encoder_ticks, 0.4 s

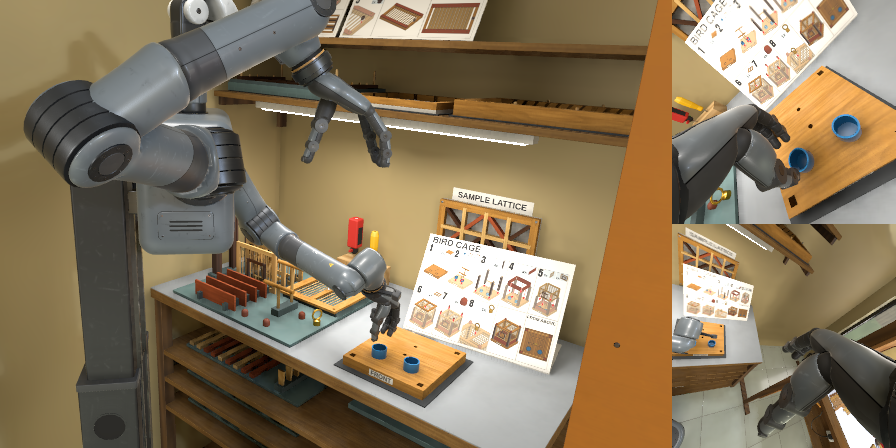R joints 98 139 -52 139 -58 82 -149, 301 -242 1441, 0 0 -100, 100 0 0, 96, tips 17 -13 122, 29 106 123, 6 107 125, -18 107 121. L joints 24 24 -58 92 3 -93 99, 511 99 926, -12 -2 -99, -76 -64 11, 42, tips 17 -18 124, 26 -76 125, 6 -75 124, -13 -40 66. Torso joints 857. Camera 94 -1093 1588, 22 93 -29, 98 -21 6
3169,3625,1459,3625,1386,2978,352,96,17,-13,122,29,106,123,6,107,125,-18,107,121,2326,2320,1385,3098,2085,987,3178,42,17,-18,124,26,-76,125,6,-75,124,-13,-40,66,857

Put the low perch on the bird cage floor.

3168,3624,1461,3625,1386,2978,354,96,17,-13,122,29,106,124,6,107,125,-18,107,121,2288,2428,1446,3271,2099,924,3124,32,17,-23,124,26,-70,125,6,-70,124,-13,-41,66,857
